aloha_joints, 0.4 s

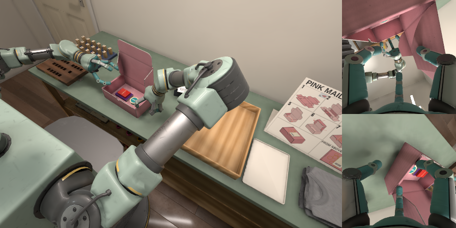R joints 121 20 -137 107 -56 31 137, 475 -26 77, 3 44 -90, 6 89 44, 85, tips 0 -50 146, 44 25 146, -43 26 147. L joints 67 67 -74 100 -42 55 0, 491 197 149, 18 -95 -26, 97 21 -10, 86, tips 0 51 146, 44 -26 147, -44 -25 147. Torso joints 270. Base. Camera 75 -343 680, 54 25 -80, 50 -86 7
[1.163, 1.173, -1.291, 1.752, -0.728, 0.967, 0.006, 0.60, 0.000, 0.051, 0.146, 0.044, -0.026, 0.147, -0.044, -0.025, 0.147, 2.106, 0.356, -2.396, 1.873, -0.974, 0.549, 2.394, 0.60, 0.000, -0.050, 0.146, 0.044, 0.025, 0.146, -0.043, 0.026, 0.147, 0.270, 0.000, 0.000, 0.000]

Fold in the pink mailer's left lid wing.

[1.306, 1.139, -1.565, 2.041, -0.755, 0.126, 0.543, 0.59, 0.000, 0.047, 0.146, 0.044, -0.026, 0.147, -0.045, -0.024, 0.147, 2.084, 0.322, -2.412, 1.849, -0.978, 0.568, 2.397, 0.58, 0.000, -0.051, 0.146, 0.043, 0.016, 0.147, -0.049, 0.016, 0.148, 0.269, 0.000, 0.000, -0.001]
